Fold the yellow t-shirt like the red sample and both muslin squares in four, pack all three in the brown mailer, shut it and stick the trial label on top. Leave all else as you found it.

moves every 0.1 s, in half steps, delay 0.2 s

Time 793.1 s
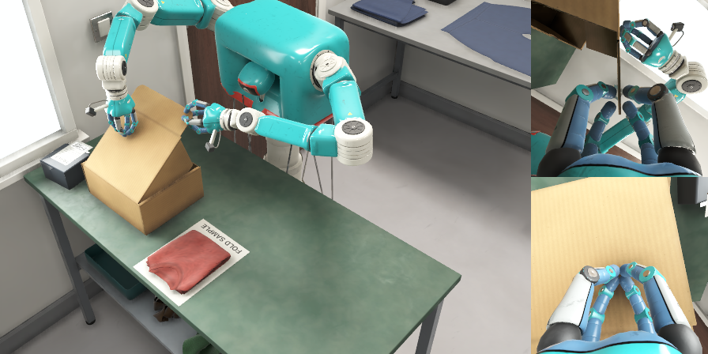C541 R389761609500600500515500599004t500491623i509500624m500509623r491500623e399698681 L438746604413520545452480415019t500516622i516500622m500483622r484500622e548730547

hold
Lt500495500i496500500m500504500r505500500
hold
Lt500495500i495500500r505500500
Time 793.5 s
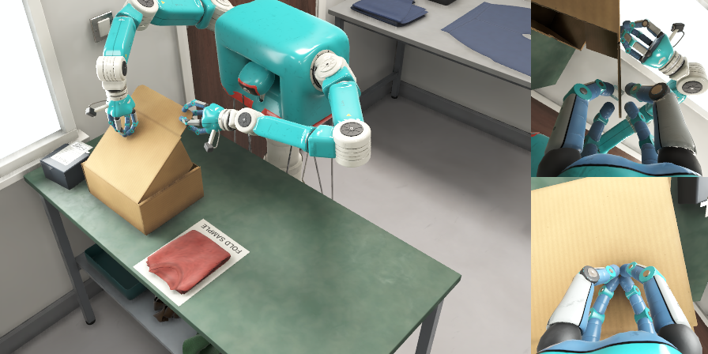C541 R389761609500600500515500599004t500491623i509500624m500509623r491500623e399698681 L437746604413520545452480415024t500519623i518500623m500481623r482500623e547731547

Lt500495500i495500500m500504500r506500500
Lt500495500i495500500m500504500r506500500
L501498502t500495500i495500500m500504501r506500500
Lt500495500i495500500m500504500r506500499
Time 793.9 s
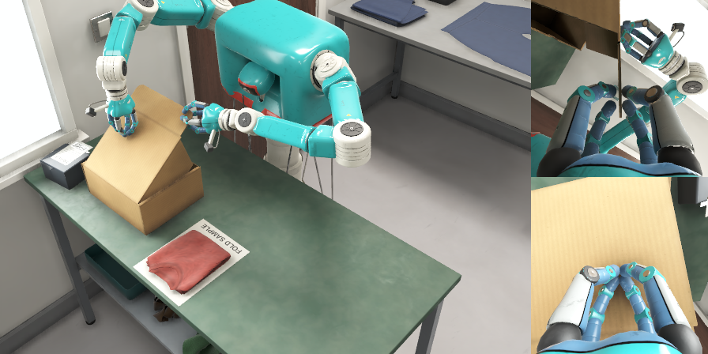C541 R389761609500600500515500599004t500491623i509500624m500509623r491500623e399698681 L437746604413520545452480415014t500513623i514500623m500485623r487500624e547731547

Lt500500499i495500500m500505500r502500499
Lt500501499i500500499m500506499
Lt500493496i492500495m500507496r509500495
Lt500482490i478500485m500520486r524500484
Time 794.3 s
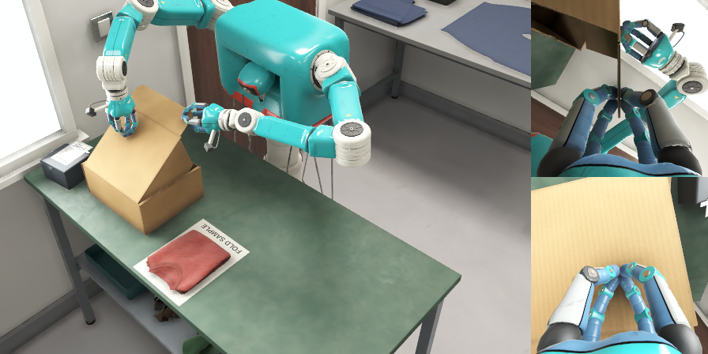C541 R389761609500600500515500599004t500491623i509500624m500509623r491500623e399698681 L437746604413520545452480415007t500509624i510500624m500489624r491500624e547731547

Lt500474482i467500473m500530474r534500471
Lt500474480i465500469m500533470r536500467
Li466500470m500532471r535500468
Lt500475481
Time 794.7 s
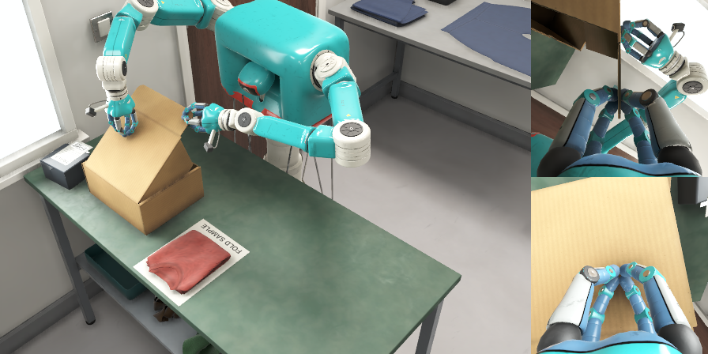C541 R389761609500600500515500599004t500491623i509500624m500509623r491500623e399698681 L437746604413520545452480415001t500507622i508500622m500492622r493500623e547731547

hold
hold
hold
hold
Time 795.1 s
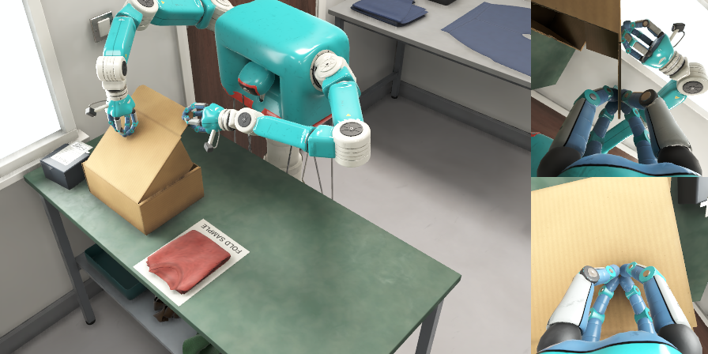C541 R389761609500600500515500599004t500491623i509500624m500509623r491500623e399698681 L437746604413520545452480415001t500507622i508500622m500492622r493500623e547730547

hold
L504498502493500507500
L504498502488500514500
L504500502483500517500
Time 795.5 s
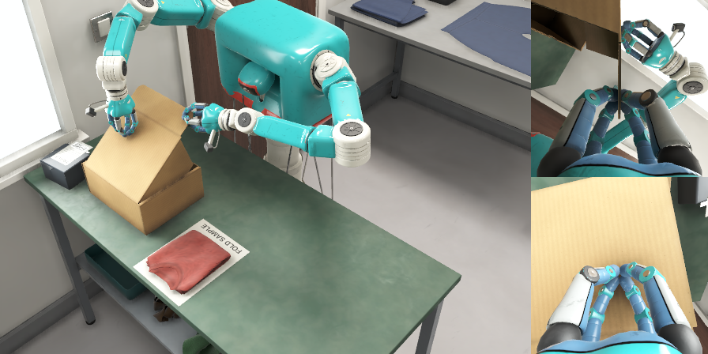C541 R389761609500600500515500599004t500491623i509500624m500509623r491500623e399698681 L437746604413520545452480415001t500507622i508500622m500492622r493500623e547730547

Rm500500501 L505500504479498519500
L505502504479498522500e507564507
L505502504476500524500
Rm500501501 L505504504474500526500e508560511
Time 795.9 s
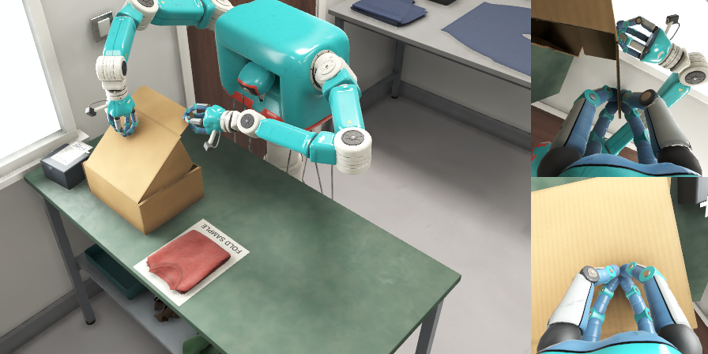C541 R389761609500600500515500599004t500491623i509500624m500508622r491500623e399698681 L438747604411515542455465418001t500507622i508500622m500492622r493500623e549738547

L505506507472500527500e509566516
L506510505474500526500i466501469m500531473r535501468e511566519
Rm500502501 L506512505472500527500e509560520
L505512504472500527500i466501469r535501467e509556520
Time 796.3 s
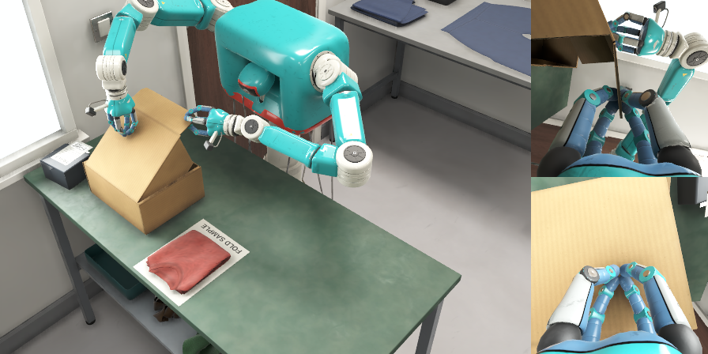C541 R389761609500600500515500599003t500491623i510500624m500508623r491500623e399699681 L438749605409507540463444426000t500507622i508500623m500493622r492500623e550751549

L503512505474500526500
L502512503476500524500
Rm500503501 L504512502477498523500i466501469r536501467
L504512502479498519500i466501469r536501467
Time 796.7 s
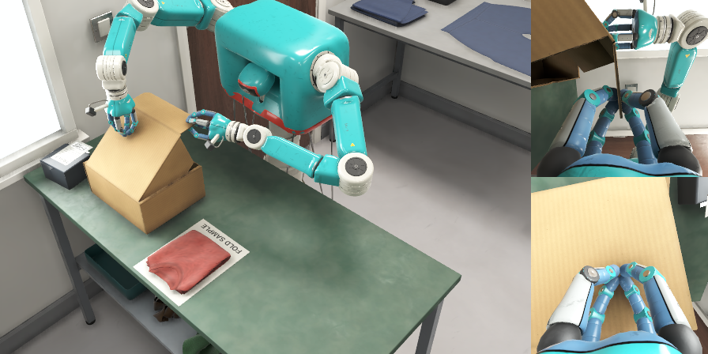C541 R389761609500600500515500599003t500491623i510500624m500508623r491500623e399699681 L439752606409499540474426438000t500507622i508500623m500493622r492500623e552762553

L502510503484500516500i466501469r536501467
L501506502491500511500i466501469r536501467
L501500502495500506500i466502469r536502467
L501496502i466502469r536502467
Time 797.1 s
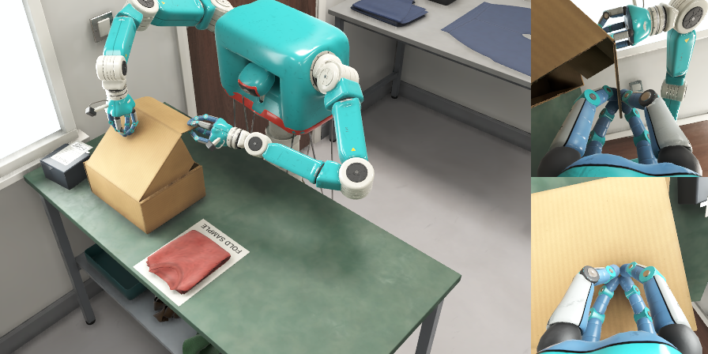C541 R389761609500600500515500599003t500491623i510500624m500508623r491500623e399699681 L439755606409492541484416448000t500507622i508500623m500493622r492500623e554768556

Rm500503501 Li466502469r536502467
Li466502469r536502467
L501498502i466502469r536502467
L501504502493500505500i466502469m499530473r536502467
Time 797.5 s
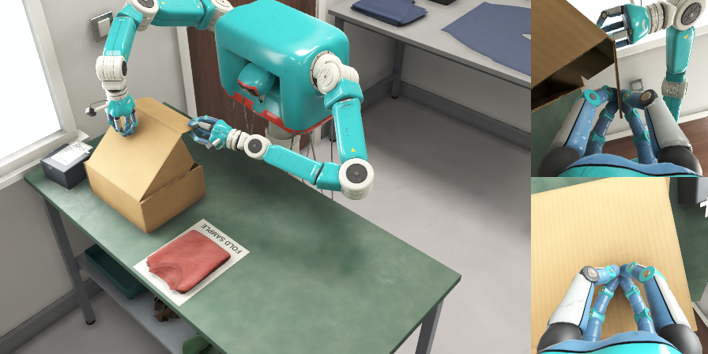C541 R389761609500600500515500599004t500491623i510500624m500508623r491500623e399699681 L439756606409491541486415450000t500507622i508500623m500493622r492500623e554769556

L501512502491498509500i466502469r536502467
L500516500486498512500i466502469r536502467
L500520500483500514500i466502468r536502466
Rm500499500 L500520500483500517500i466502468r536502466
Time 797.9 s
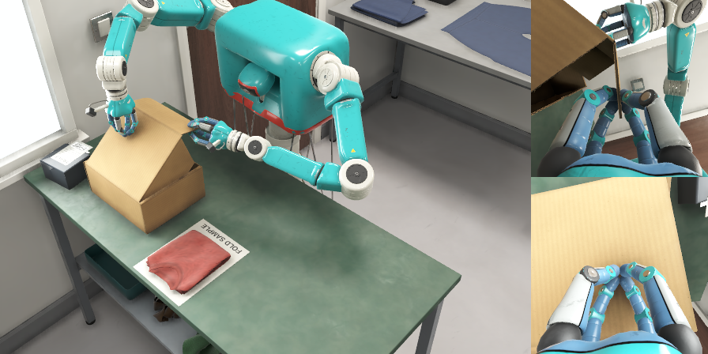C541 R389761609500600500515500599005t500491623i509500624m500510623r491500623e399699681 L439757606409490541488413452000t500507622i508500623m500493622r492500623e554770557

L499520498483498517500i466502468m499530473r536502466
L498516497481498518500i466502468m499530473r536502466
L497516495481500518500t500476481i466502468m499530473r536502466
Rm500499500 L495512496482500515500i466502468m499530473r536502466e493498497
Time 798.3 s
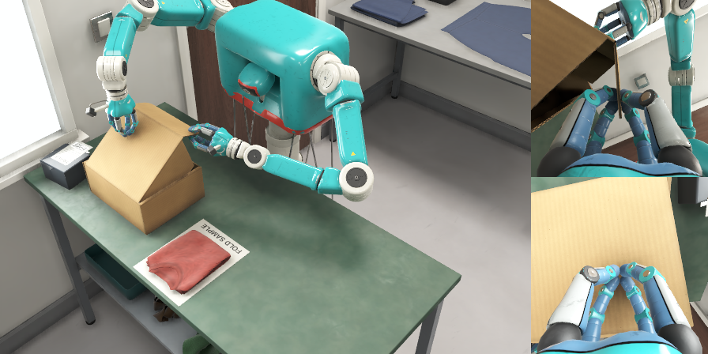C541 R389761609500600500515500599005t500491623i509500624m500510624r491500623e399699681 L439762606411485543498407463000t500507622i508500623m500493622r492500623e555775560

L495508496483500514500i466502468m499530473r536502466e492494496
L497504495486498515500i466503468m499530473r536502466e493498497
L498500497488498511500i466503468m499530473r536502466
Li466503468m499530473r536503466
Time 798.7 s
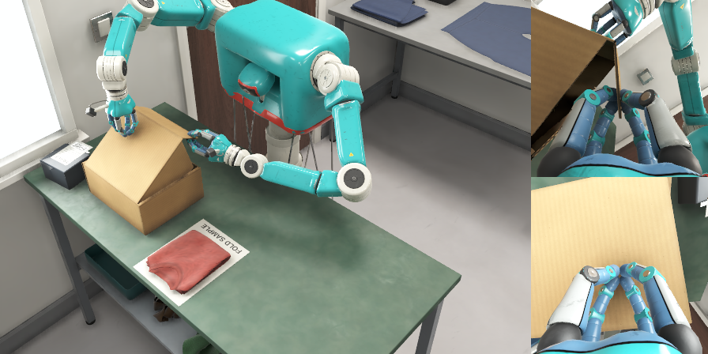C541 R389761609500600500515500599005t500491623i509500624m500509624r491500623e399699681 L438765605413480545509404475000t500507622i508500623m500493622r492500623e554775560

L500496500i466503468r536503466
Li466503469m499530474r536503466
Li466503469m499530474r536503466
L501496502500500503500t500481487i472502478m499524482r530502476
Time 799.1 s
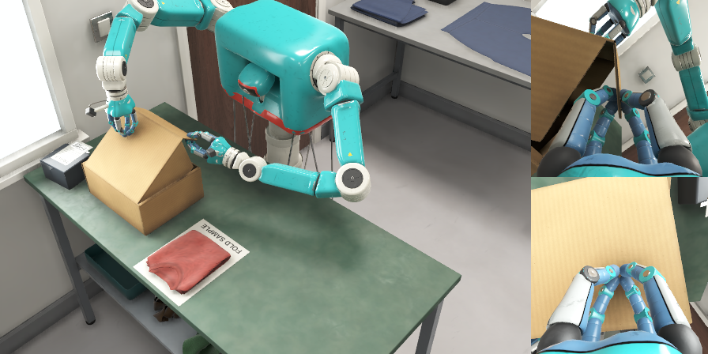C541 R389761609500600500515500599005t500491623i509500624m500509624r491500623e399699681 L438765604414479546513403479000t500507622i508500623m500493622r492500623e553774559

L501494502501500502500t500493496i489501494m500509495r511501494
L502494503503500498500t500501500i501500500m500499500r499500500
L504494502504500495500t500502500i502500500m500498500r498500500
L504496502504500495500t500503500i503500500m500497500r497500500
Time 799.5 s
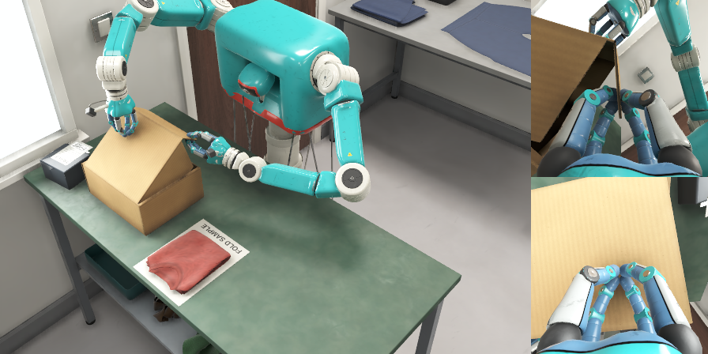C541 R389761609500600500515500599005t500491623i509500624m500509624r491500623e399699681 L437765604414478546513403479001t500507623i508500623m500493622r492500623e553774559

L507496503507500495500t500504499i504500499m500496499r496500499
L508496501508500494500t500513500i513500500m500487500r487500499e508492497
L510494500509500491500t500517500i520500500m500484501r481500499
L514492500510500490500t500513501i515500501r482500498
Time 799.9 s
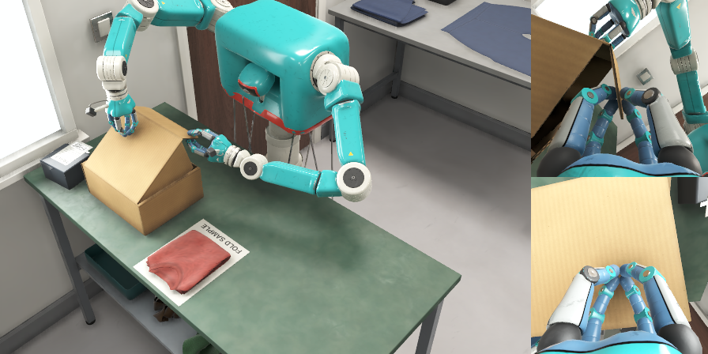C541 R389761609500600500515500599005t500491623i509500624m500509624r491500623e399699681 L438764605413479545510404474008t500511623i511500623m500490622r488500624e554774559

L522494497512500489500t500507500i508500500r486500498
L527494493512500486500i501500500r491500498
L529492492512500489500r496500499
L529494492510500493500r503500501
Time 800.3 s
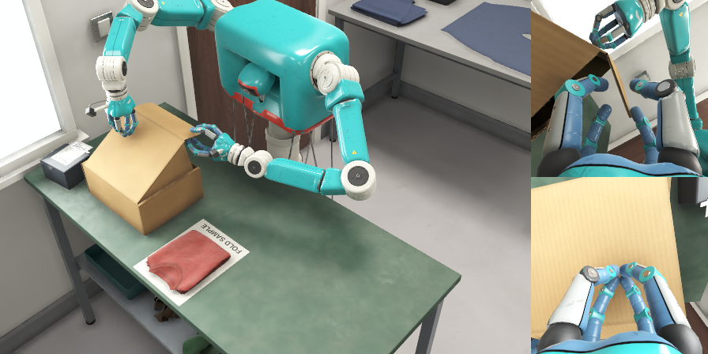C541 R389761609500600500515500599005t500491623i509500624m500509624r491500623e399699681 L441764604412482543502406467038t500526623i527500623m500475623r469500622e557772558

L529496492505502494500r507500502
L530496491505502494500r507500502
L529496489505500497500
L527498490505500497500r503500500
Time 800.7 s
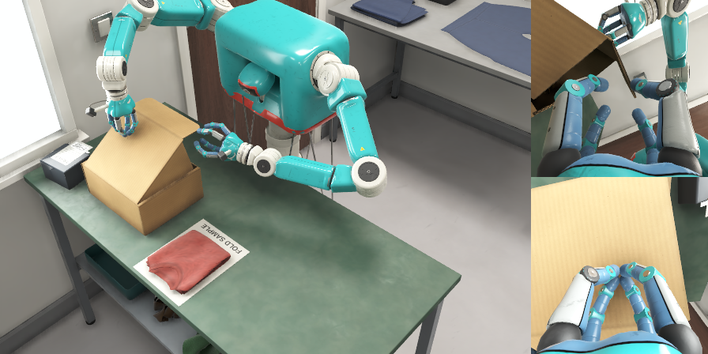C541 R389761609500600500515500599005t500491623i509500624m500509624r491500623e399699681 L447763602411486542496408460040t500527623i527500623m500474623r468500622e564767557

L518498495
hold
hold
L500490497505500494500t500496500i497500500m500504500r504500500
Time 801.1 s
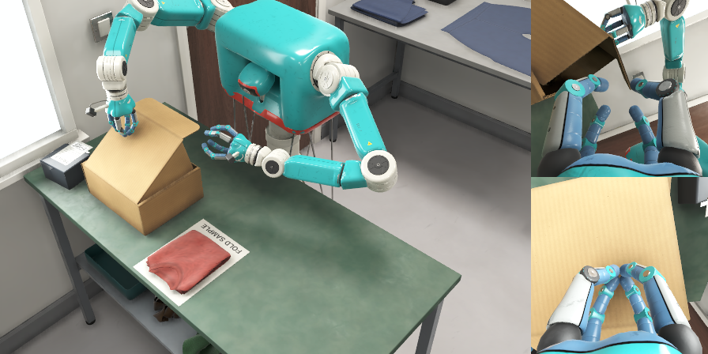C541 R389761609500600500515500599005t500491623i509500624m500509624r491500623e399699681 L453763600410487542493410457040t500527623i527500623m500474623r473500623e569763557

R503498500 L501484494512500489500i496500500m500505500r505500500
L499480496515502487500t500496500m500505500
R503498500 L498480494516502484500t500496500i496500500m500505500r505500500
R503496500 L498480494516502481500t500496500i496500500m500505500r505500500
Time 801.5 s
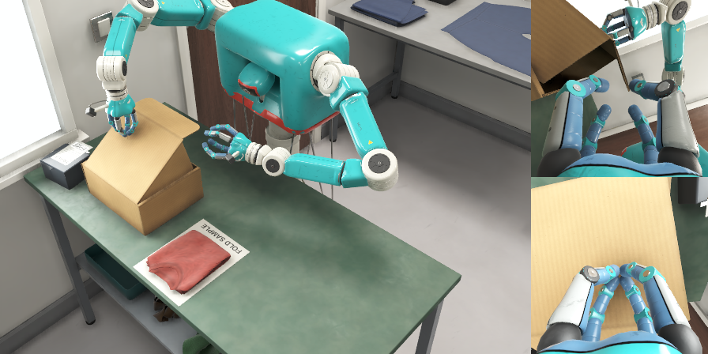C541 R389761609500600500515500599005t500491623i509500624m500509624r491500623e399699681 L453762599410489542489412453035t500524623i525500623m500476623r475500623e570761556

R504496499 L499478496517502483500t500496500i496500500m500505500r505500500
L499478496519502482500t500496500i496500500m500505500r505500500
L497480495521502481500t500496500i496500500m500505500r505500500
R502498499 L497480495522502479500t500496500i496500500m500505500r505500500
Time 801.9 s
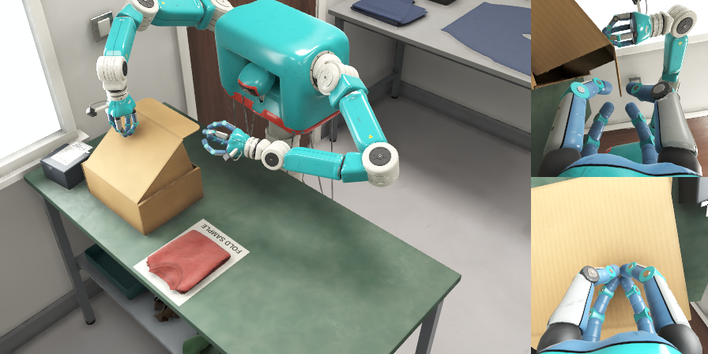C541 R390761609500600500515500599005t500491623i509500624m500509624r491500623e399699681 L452758598409495542478421443025t500520623i521500623m500481623r480500623e569753553

L498480497521502478500t500496500i496500500m500505500r505500500
R504496499 L498480497521500478500t500496500i496500500m500506500r505500500
L497482500521498478500t500496500i496500500r505500500
R503496500 L496482501520496476500t500496500i495500500
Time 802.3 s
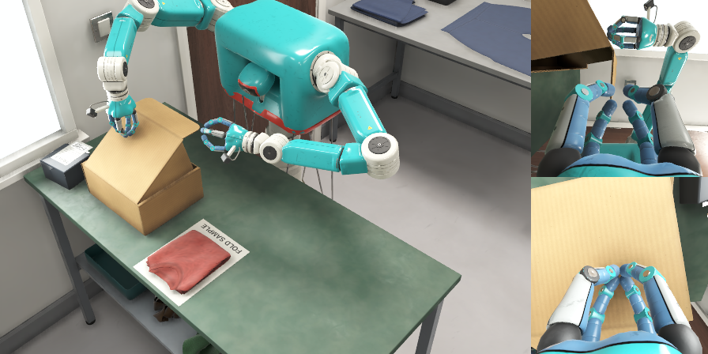C541 R390761609500600500515500599005t500491623i509500624m500509624r491500623e399699680 L451754596410503543466436431015t500515623i516500623m500487623r486500623e567743551

R503498500 L495482503518492473500t500496500i495500500
R503498498 L493482505519490472500t500499500i499500500m500502499r502500499e490536502
L492482503519488472500t500495498i493500497m500508496r509500496e480524499
R503496500 L490482507518488473500t500499500i498500500m500500499r501500500
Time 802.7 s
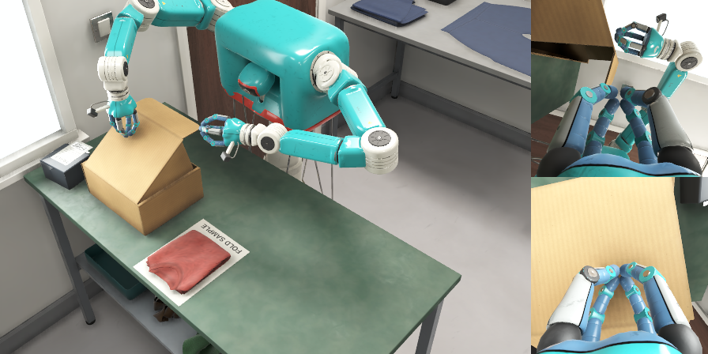C541 R390761608500600500515500599005t500491623i509500624m500509624r491500623e400699680 L450751596410513541458454422006t500510623i512500623m500491623r490500623e566741550

L488482511519488472500t500496498i494500497m500506497r506500497
R503498500 L485484510519488472500t500501501i500500501m500498501r499500501
R504498499 L484486512518490470500
R504498499 L483486514518490470500i500500501
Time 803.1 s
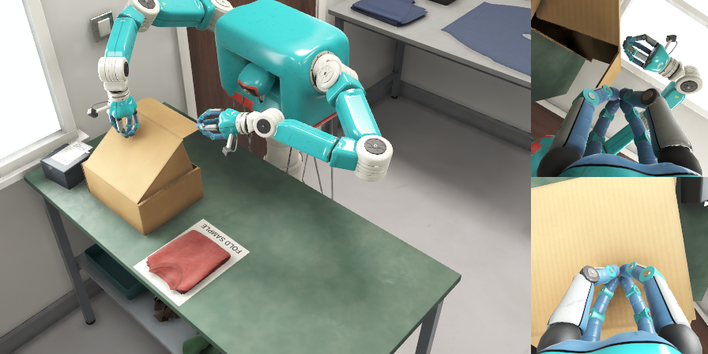C541 R391761608500600500515500599005t500491623i509500624m500509624r491500623e400699680 L448748597411527536457476413003t500508623i509500623m500492622r492500623e560745549

L483488517519488472500
R504498499 L482490520519488472500e445482495
L482492520516488471500t500499500e442476497
R504498499 L481494521506488471500e436472499
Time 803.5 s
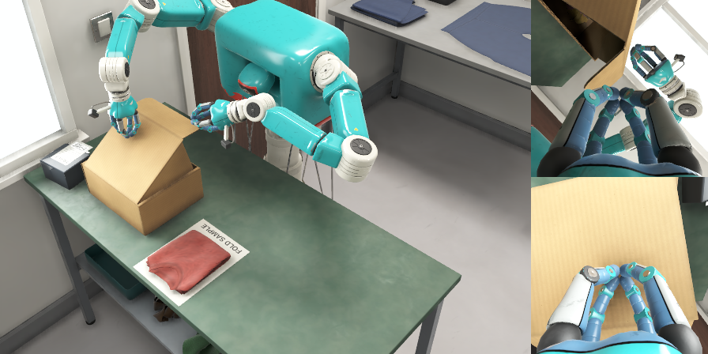C541 R391761608500600500515500599005t500491623i509500624m500509624r491500623e400699679 L444746600415542534462498407005t500509623i509500623m500491623r491500624e549744548

R504498499 L478494525496486473500
R506500498 L476494532489484474500
R507500500 L475494534487486475500
R507500500 L474494536487486475500
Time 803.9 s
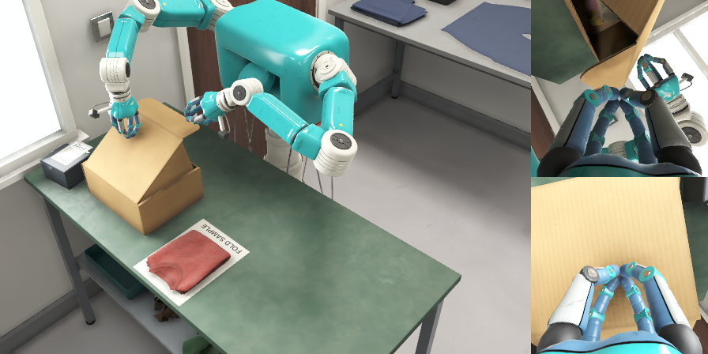C541 R392761607500600500515500599005t500491623i509500624m500509624r491500623e401699679 L439746604423557528473510404004t500509624i509500624m500491623r491500624e535737548

R504500499497500500500 L472496537487486475500
R504500499 L474496536487486475500
R504498502 L475496534488486476500
R506498501 L477498531489488481500
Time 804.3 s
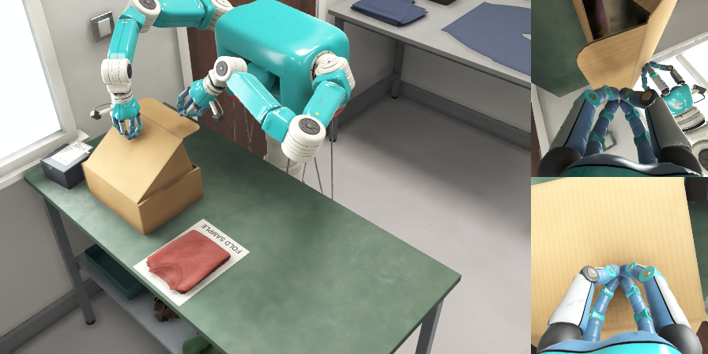C541 R393762607500600500515500599005t500491623i509500624m500509624r491500623e401699679 L434746611433573514485505401004t500509624i509500624m500491623r491500624e515728552

L480500527487490485500
R503500500 L481504525487492485500
R504500502 L481508525488492486500
L482510523489492488500
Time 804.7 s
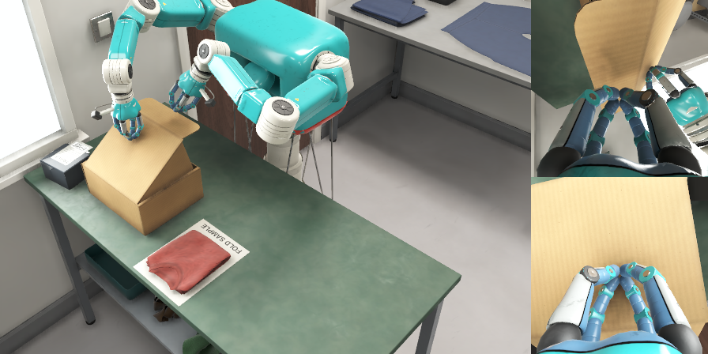C541 R394763607500600499515501599005t500491623i509500624m500509624r491500623e400699679 L428746617445583501494497400004t500509624i509500624m500491623r491500624e500720561

L482510520489494491500
L487512519489494491500
R504500502 L488512518490494490500
Rm500501500
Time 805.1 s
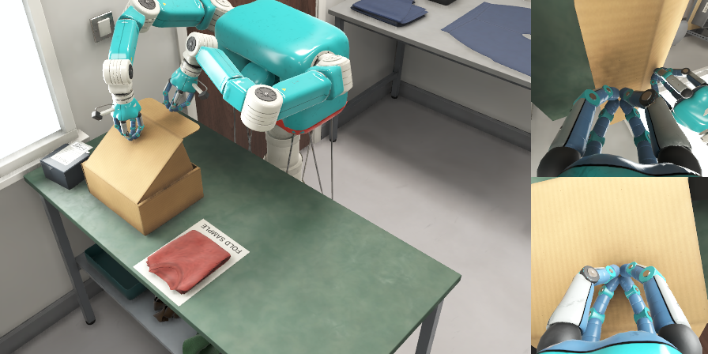C541 R394763607500600499515501599004t500491623i509500624m500508623r491500623e400699679 L424749622453588490499489401004t500509624i509500624m500491623r491500624e490716569

Rm500501500 L500500503
hold
R501498502
hold
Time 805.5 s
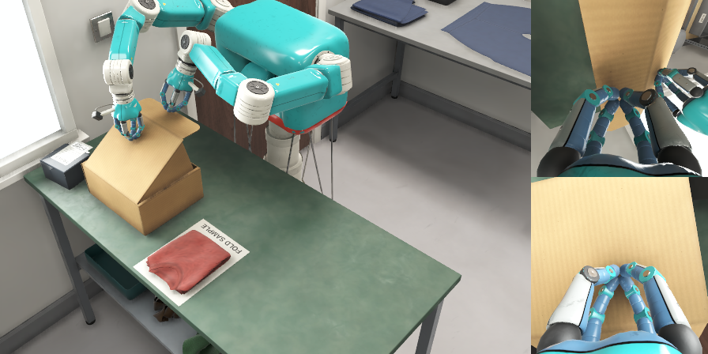C541 R394763607500600499515501599003t500491623i509500624m500508623r491500623e400699679 L423751624458589485501484401004t500509624i509500624m500491623r491500624e487715574

L501496502
L500496503
hold
L500496503
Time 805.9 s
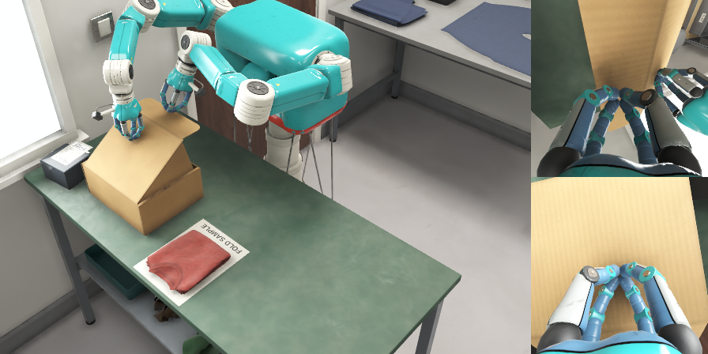C541 R394763607500600499515501599004t500491623i509500624m500508623r491500623e400699679 L423751623457589486501485401004t500509624i509500624m500491623r491500624e487715574

Rm500502501
hold
hold
L504506502
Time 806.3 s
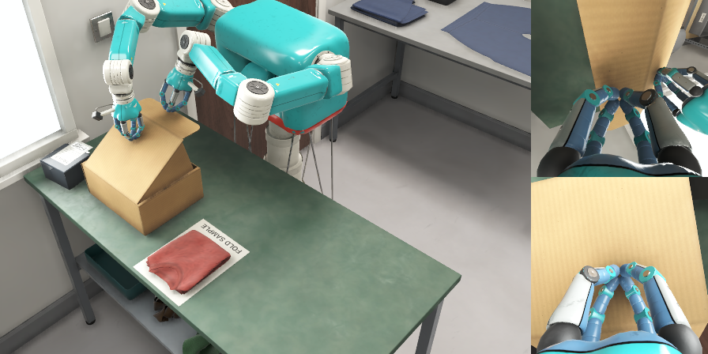C541 R394763607500600499515501599004t500491623i509500624m500508623r491500623e400699679 L422751624457589486501485401004t500509624i509500624m500491623r491500624e486715574

L504516502
L503518500498500501500
L501516502497500502500
L502512503495500506500
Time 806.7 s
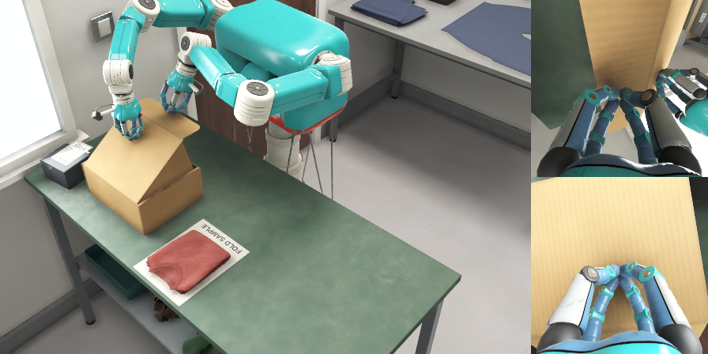C541 R394763607500600499515501599004t500491623i509500624m500508623r491500623e400699679 L422753624457589486501485401004t500509624i509500624m500491623r491500624e486716574

L502512503495500506500
Rm500499500 L501510502493500507500
L501510502493500507500
L501510502492500506500
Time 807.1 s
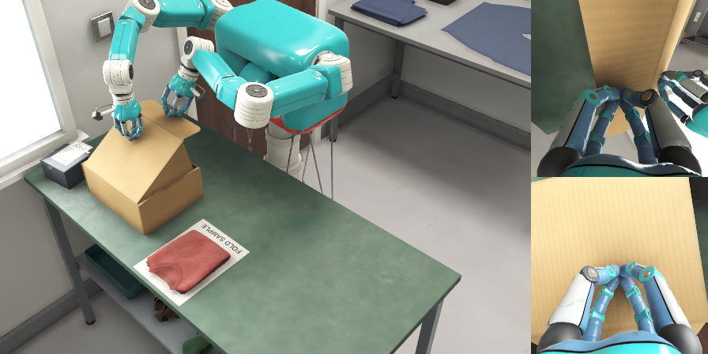C541 R394763607500600499515501599005t500491623i509500624m500510623r491500623e400699679 L422756624454587483502481402004t500509624i509500623m500491623r491500624e486718574

L501510502490500507500
L501510502491500509500e498494504
L503510500491500509500e500498500
L502512499491498509500e497506502
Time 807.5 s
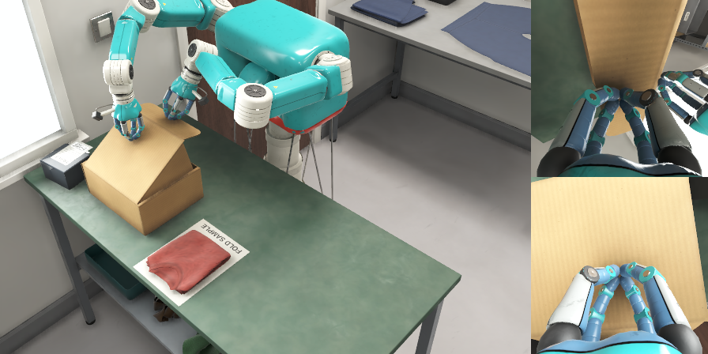C541 R394763607500600499515501599004t500491623i509500624m500509624r491500623e400699679 L422759624450583477503475403004t500509624i508500623m500491623r491500624e486718574

L500514500493500507500i501500500e497506502
L499512498493500507500
L498512497493500507500
L497512495493500507500
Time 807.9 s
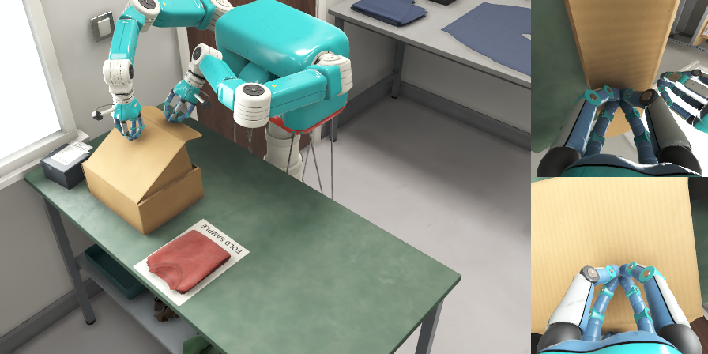C541 R394763607500600499515501599004t500491623i509500624m500509624r491500623e400699679 L422761624445579472505470405004t500509624i508500623m500491623r491500624e485718575

L495512496493500507500m500501500
L496510498493500505500i501500501
L496510498493500505500
L497510495495500506500
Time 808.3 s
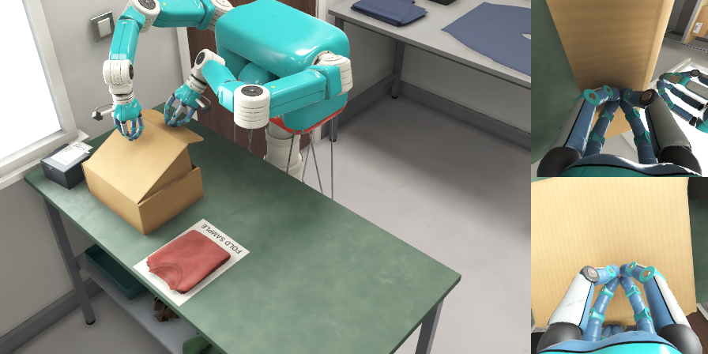C541 R394763607500600499515501599004t500491623i509500624m500509624r491500623e400699679 L421764623441574468506465406004t500509624i508500623m500491623r491500624e485720575

L498506497496500505500
L499502498
hold
hold
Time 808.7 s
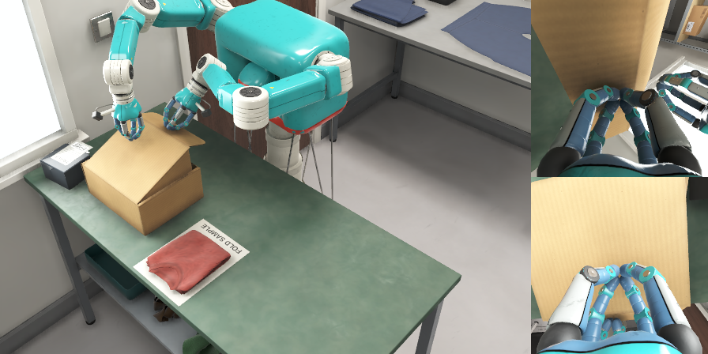C541 R394763607500600499515501599004t500491623i509500624m500509624r491500623e400699679 L421766622438571466508462408004t500509624i508500623m500491624r491500624e484721576

hold
Li502500501
R502498499 L502498503m500500499
R499498496 L509498509
R500500493500500503500 L513496515500500497500
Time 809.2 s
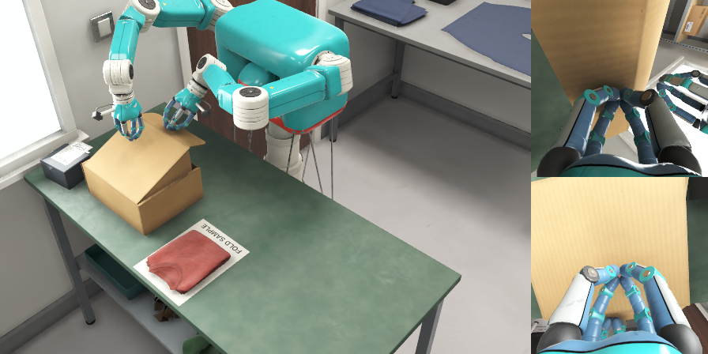C541 R394763607500600499515501599004t500491623i509500624m500509624r491500623e400699679 L421767622438570465508462408004t500509624i508500623m500491624r491500624e484721576

R499500491498500504500 L517496520
R496500491 L518496522503500498500
R493502490497502502500 L518496526503500498500
R492506489498500504500 L522498528503500498500i499500500
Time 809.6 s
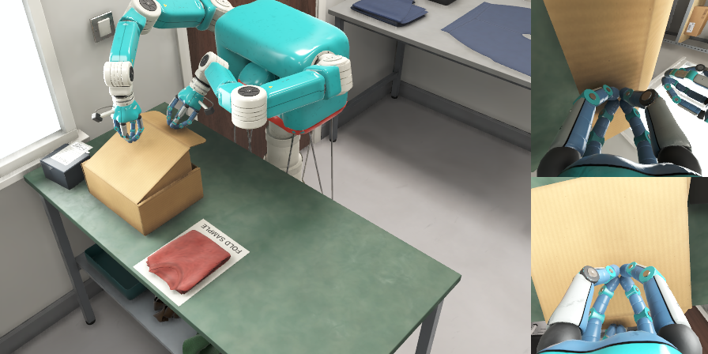C541 R393764605499600499515502599004t500491623i509500624m500509624r491500623e401700678 L423767625439571466507462408004t500509624i510500624m500491623r491500624e483721577

R490508490496500505500 L526502533
R489510488495500506500 L526508533502500499500
R486512488493500505500 L522512531
R488512486495500503500 L518518526e487508519
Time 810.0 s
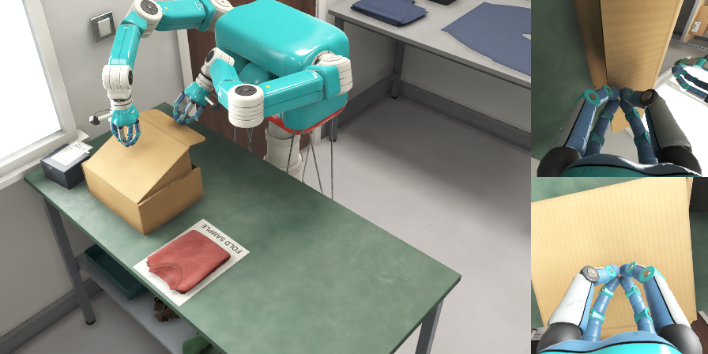C541 R391766602496600496515505599004t500491623i509500624m500509624r491500623e402702676 L428767631440573467507464407004t500509624i509500624m500491623r491500624e481722580

R489510488496500505500 L512522521e488510518
R490508490496500505500 L507524517498500501500e491512511
R491504491495500503500 L504524509
R494504495497500502500 L502524503498500501500
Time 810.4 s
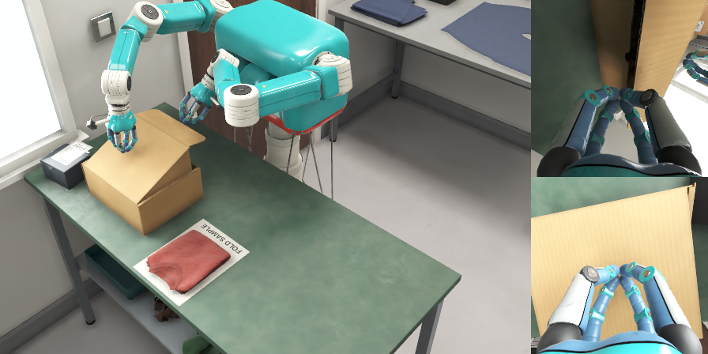C541 R388769599492599493515508599004t500491623i509500624m500509624r491500623e402705674 L431772636440573467507464407004t500509624i509500624m500491623r491500624e478724584

R497504495 L500522500498500501500
R499500496498500501500 L499518498498500501500
R502500499 L498514497498500501500
R500498500498500501500 L497510500
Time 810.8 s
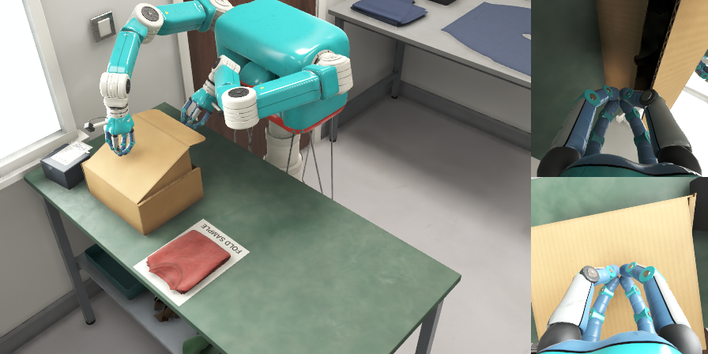C541 R387770597491599491515510598004t500491623i509500624m500509624r491500623e403706673 L431777637440572466507463407004t500509624i509500624m500491623r491500624e477727585

L500504500
hold
hold
hold
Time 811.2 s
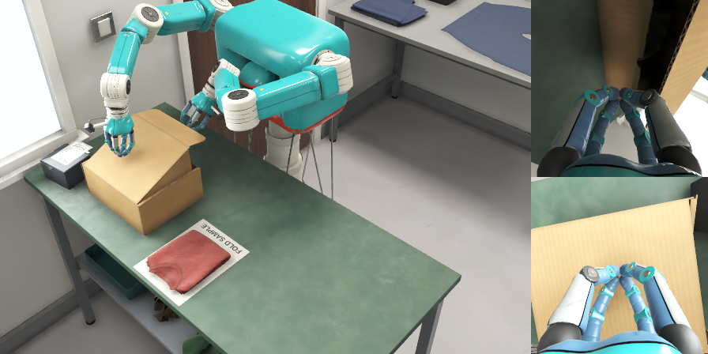C541 R386771597491599490515511598004t500491623i509500624m500509624r491500623e403706673 L431780636439572466507462408004t500509624i509500624m500491623r491500624e477729585

L499496498
L495494496
R501496502 L495492496
L495488496500500503500
L497486495
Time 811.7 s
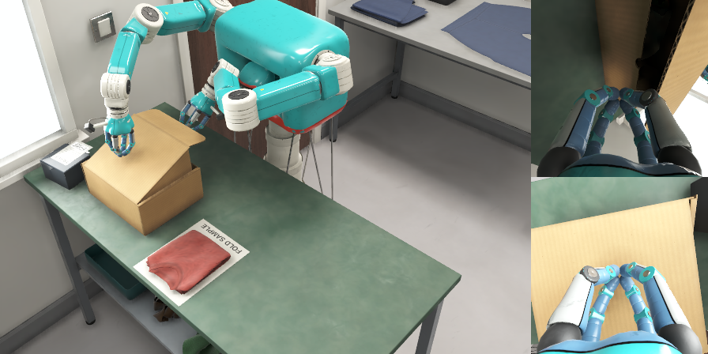C541 R386771597491599490515511598004t500491623i509500624m500509624r491500623e403706673 L430779635439572466507462408004t500509624i509500624m500491623r491500624e477728585

L498484497
L498478497
L495472496
L497468495
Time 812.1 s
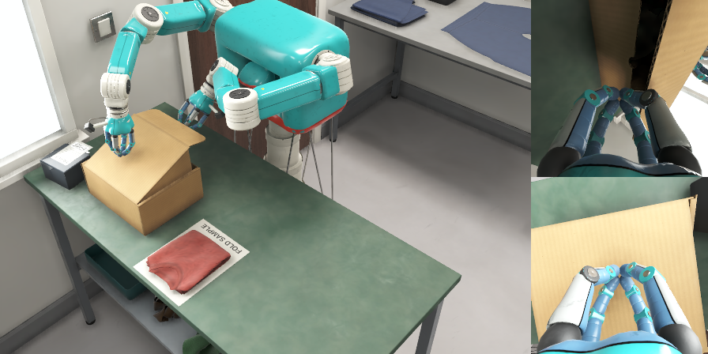C541 R386770597491599490515511598004t500491623i509500624m500509624r491500623e403706673 L429776634439571466508462408004t500509624i509500624m500491623r491500624e478727584

L498464497
L498464497503500498500
Re501500502 L497466495504500495500e508478490
L497468495505500494500e509478491
